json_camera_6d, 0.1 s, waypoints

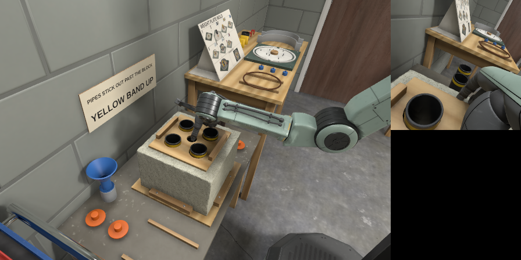R 20 -5 960, -26 63 73, 46 -59 67, 62, tips 20 1 150, 20 110 151, 8 54 76, -13 52 67. Base. Camera 800, 6 -78 -62
{"arm": {"position": [0.020, -0.005, 0.960], "rotation": [-0.850, -0.508, 0.141, 0.461, -0.586, 0.666], "gripper": 0.062, "thumb": [0.020, 0.001, 0.150], "index": [0.020, 0.110, 0.151], "middle": [0.008, 0.054, 0.076], "ring": [-0.013, 0.052, 0.067]}, "base": [0.000, 0.000, 0.000]}

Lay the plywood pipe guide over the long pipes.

{"arm": {"position": [0.020, -0.005, 0.960], "rotation": [-0.854, -0.503, 0.137, 0.454, -0.590, 0.667], "gripper": 0.048, "thumb": [0.020, 0.004, 0.150], "index": [0.020, 0.107, 0.151], "middle": [0.008, 0.054, 0.076], "ring": [-0.013, 0.052, 0.067]}, "base": [-0.001, 0.000, 0.000]}
